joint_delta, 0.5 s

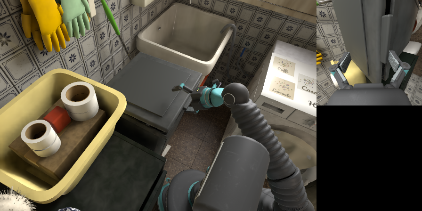R joints -17 -34 100 15 68 68, 334 142 470, 60 43 -67, -50 -45 -74, 96. Torso joints 137. Camera -107 417 1066, 57 -24 -79, -29 -95 8

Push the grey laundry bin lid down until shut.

R514487533513481516499
